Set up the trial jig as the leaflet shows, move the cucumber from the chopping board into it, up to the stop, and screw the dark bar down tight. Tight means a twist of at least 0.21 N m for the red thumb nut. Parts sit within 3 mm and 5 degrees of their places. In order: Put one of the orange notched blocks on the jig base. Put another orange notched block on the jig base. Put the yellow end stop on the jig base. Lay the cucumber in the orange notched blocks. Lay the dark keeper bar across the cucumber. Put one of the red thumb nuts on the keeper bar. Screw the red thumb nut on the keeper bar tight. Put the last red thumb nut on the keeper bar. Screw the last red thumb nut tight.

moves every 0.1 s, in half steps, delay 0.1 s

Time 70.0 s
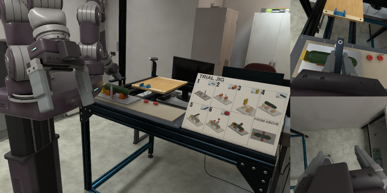C518 R463540352530589465450483415094e409454417 L459582600540572557582499443023e436475546

L500522498
L501528494
L501538494
L501542496
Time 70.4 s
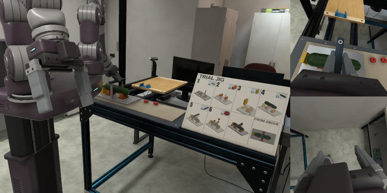C518 R463541351530589465450483415094e409453417 L459585602541570559583500444024e435479550

hold
L502528498
hold
hold
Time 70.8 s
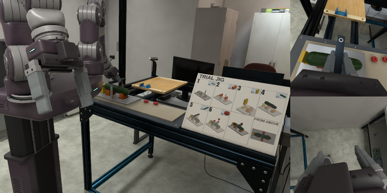C518 R463541351530589465450483415094e409454417 L459587602540570559583500444024e435480551

L502512498
L502500498
L502498498
hold
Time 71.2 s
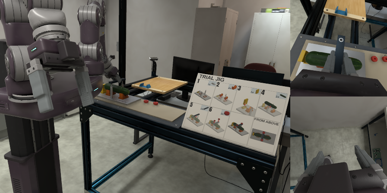C518 R463540352530589465450483415094e409454417 L459587602540571557583499444024e435479550

hold
hold
hold
hold
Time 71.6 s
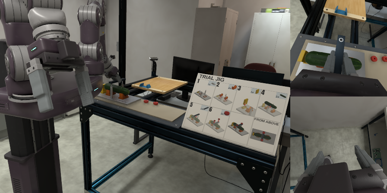C518 R463540352530589465450483415094e409454417 L459587602540572557583499444024e436479550

hold
L500500500500500500510
L500500498500500500504
L500500498
hold
